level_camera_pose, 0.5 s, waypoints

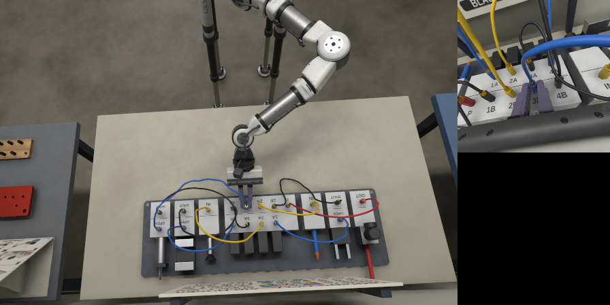R 11 1033 184, 4 56 -83, -100 1 -4, 14. Base. Camera 1110, -4 94 33, 100 4 0
R503758296504556417400501496014 B500500500

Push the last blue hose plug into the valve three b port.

R503760296504557418400501496029
